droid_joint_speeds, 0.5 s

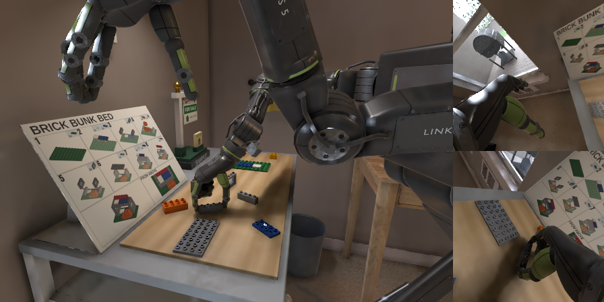R joints 91 47 -114 113 42 -53 78, 495 -164 29, 0 2 -100, 99 16 1, 38, tips 15 10 125, 15 83 126, 6 44 72, -10 41 64, -21 39 58. L joints 76 -23 16 84 -31 -116 -13, 582 135 337, 0 0 -100, -100 0 0, 96, tips 15 12 123, 21 -106 124, 4 -106 125, -13 -107 122, -28 -104 102. Torso joints 340. Base. Camera 510 443 348, -9 -96 -27, -100 9 0

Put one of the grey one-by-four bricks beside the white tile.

[0.10, 0.06, 0.05, 0.10, 0.12, -0.11, -0.01, 0.77, 0.000, 0.010, -0.004, 0.000, -0.012, -0.006, 0.000, 0.000, -0.010, 0.000, 0.001, -0.009, -0.001, 0.002, -0.006, 0.00, 0.00, 0.00, 0.01, 0.00, 0.00, 0.00, 0.00, 0.000, 0.000, 0.000, 0.000, 0.000, 0.000, 0.000, 0.000, 0.000, 0.000, 0.000, 0.000, 0.000, 0.000, 0.000, 0.000, 0.000, 0.000, 0.000]
